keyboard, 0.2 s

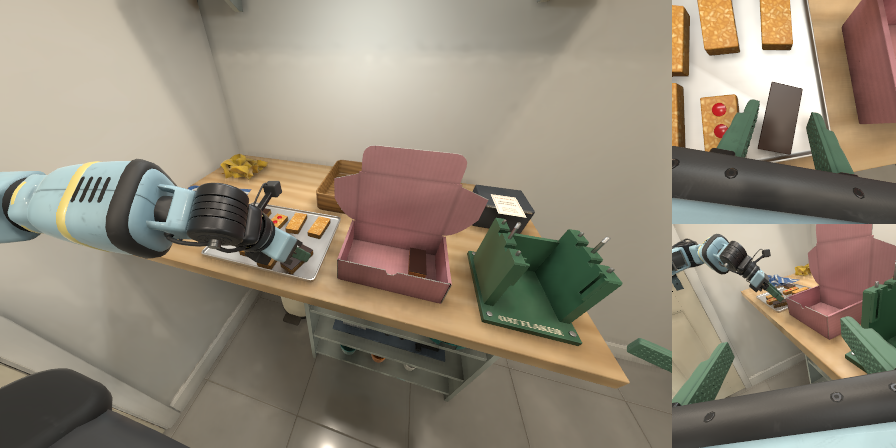R 295 258 53, -75 7 66, 66 -1 75, 110. L -91 359 345, 34 82 47, 82 -1 -58, 50. Base. Head 17 39. Camera 401, 0 63 77, 100 0 0

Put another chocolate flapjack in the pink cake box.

L> d4 f10 w6
